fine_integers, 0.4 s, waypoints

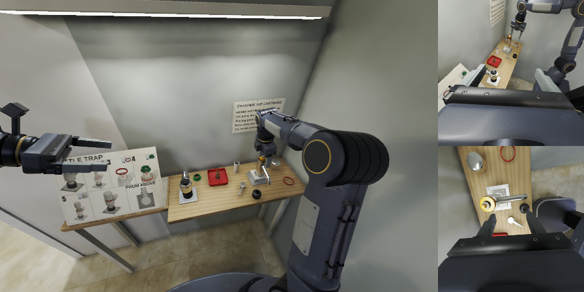R 513 -312 210, 2 -16 -99, -100 0 -2, 66. L 398 237 425, 24 -87 -43, -94 -32 12, 110. Base. Camera 57 -14 684, 77 -14 -62, -17 -98 0
51348,-31230,21029,21440,-21492,1990,6639,39800,23659,42479,18213,-12031,10406,11000,0,0,0

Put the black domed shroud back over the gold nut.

47634,-29505,11911,24225,-16182,4829,6639,39820,23647,42479,18214,-12037,10420,11000,-10,10,3
